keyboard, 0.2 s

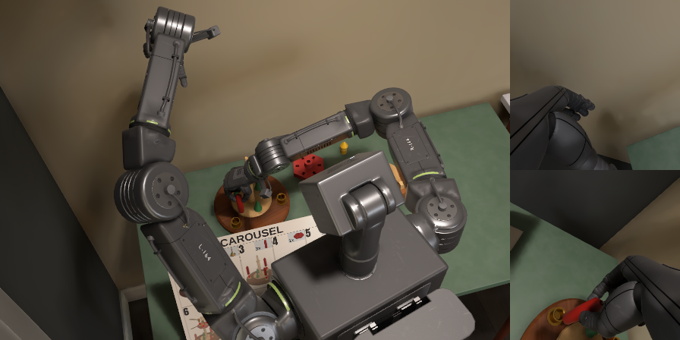R -122 1279 849, 1 100 -1, -99 1 16, 5, tips 13 26 104, 13 50 105, 6 38 53, -8 36 47, -18 35 43. L -221 852 896, 0 100 0, 48 0 -88, 81, tips 13 10 103, 18 -89 104, 3 -90 105, -11 -90 102, -24 -88 86. Base. Camera 1439, -5 80 59, 100 6 0

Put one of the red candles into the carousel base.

R> a6 f19 w1 x5
